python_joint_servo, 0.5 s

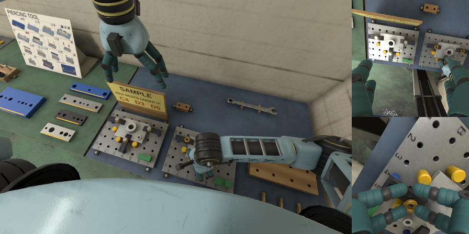R joints 50 33 -94 130 -133 92 -113, 240 -57 69, 0 -1 -100, 87 50 0, 5, tips 19 -11 109, 19 10 109, -19 13 110, -19 -13 110. L joints 116 48 -87 119 116 -101 164, 363 144 396, 0 0 -100, 0 -100 0, 112, tips 19 66 131, 19 -66 131, -19 -66 131, -19 66 131. Torso joints 831. Base. Camera 119 12 653, 48 7 -87, 15 -99 0
right.servo_j([0.868, 0.578, -1.646, 2.271, -2.321, 1.611, -1.964])
right.gripper.move(0.005)
right.move_thumb(0.019, -0.011, 0.109)
right.move_index(0.019, 0.010, 0.109)
right.move_middle(-0.019, 0.013, 0.110)
right.move_ring(-0.019, -0.013, 0.110)
left.servo_j([2.020, 0.838, -1.516, 2.078, 2.028, -1.755, 2.864])
left.gripper.move(0.112)
left.move_thumb(0.019, 0.066, 0.131)
left.move_index(0.019, -0.066, 0.131)
left.move_middle(-0.019, -0.066, 0.131)
left.move_ring(-0.019, 0.066, 0.131)
torso.move(0.831)
base.move(0.000, 0.000, 0.000)

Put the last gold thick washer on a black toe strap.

right.servo_j([0.865, 0.570, -1.652, 2.263, -2.327, 1.604, -1.967])
right.gripper.move(0.006)
right.move_index(0.019, 0.011, 0.109)
right.move_middle(-0.019, -0.004, 0.095)
right.move_ring(-0.019, 0.005, 0.094)
left.servo_j([2.020, 0.838, -1.516, 2.078, 2.028, -1.754, 2.863])
